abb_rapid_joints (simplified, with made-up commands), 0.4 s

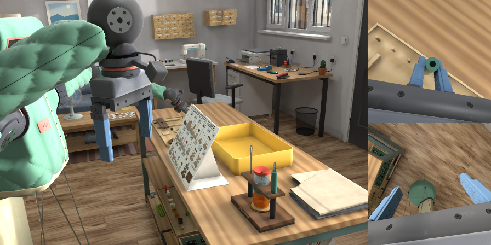R joints 147 81 -118 100 -77 116 -134, 587 -651 521, 0 0 -100, -43 -90 0, 110. L joints 95 92 -115 92 -133 43 -114, 667 918 84, 51 46 -73, 67 -75 0, 18. Torso joints 649. Base. Camera 707 -1216 742, -3 95 -32, 100 2 -5
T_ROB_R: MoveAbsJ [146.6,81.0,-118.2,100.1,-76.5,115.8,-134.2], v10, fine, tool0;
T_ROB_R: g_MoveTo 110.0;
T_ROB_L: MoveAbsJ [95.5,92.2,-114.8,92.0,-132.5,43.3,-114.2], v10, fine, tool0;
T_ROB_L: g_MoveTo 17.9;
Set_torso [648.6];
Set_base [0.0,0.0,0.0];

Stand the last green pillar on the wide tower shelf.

T_ROB_L: MoveAbsJ [96.5,92.4,-110.0,98.9,-132.7,51.4,-113.7], v300, fine, tool0;
T_ROB_L: g_MoveTo 0.0;
